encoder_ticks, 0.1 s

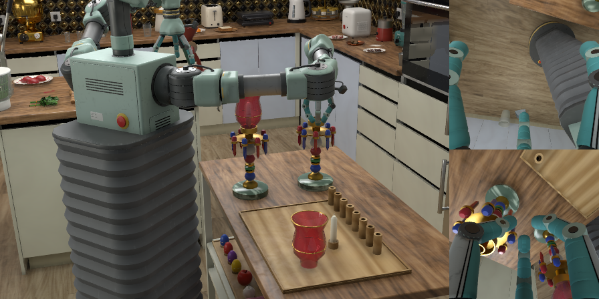R joints 92 65 -84 96 -130 121 25, 478 -422 281, 0 0 -100, -81 59 0, 23, tips 0 -20 147, 17 10 147, -17 10 147. L joints 117 33 -86 104 -109 127 -61, 432 136 448, 0 0 -100, 0 -100 0, 142, tips 0 82 147, 71 -41 147, -71 -41 147. Torso joints 493. Base. Camera -1265 -1237 883, 77 53 -34, 55 -83 -4
3099,2791,1095,3140,568,3427,2334,23,0,-20,147,17,10,147,-17,10,147,3379,2420,1067,3226,812,3497,1356,142,0,82,147,71,-41,147,-71,-41,147,493,0,0,2048

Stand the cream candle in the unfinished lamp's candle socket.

3124,2906,1091,3224,573,3458,2292,25,0,-20,147,17,10,147,-17,10,146,3379,2420,1067,3226,812,3497,1355,142,0,82,147,71,-41,147,-71,-41,147,493,0,0,2048
